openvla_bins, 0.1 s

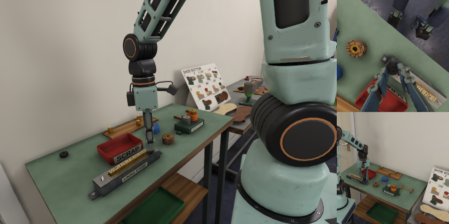R -59 93 541, 5 93 36, 20 34 -92, 25. Base. Camera 343, -5 -93 -36

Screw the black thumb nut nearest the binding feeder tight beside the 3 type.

128 128 128 130 160 141 0 128 128 128
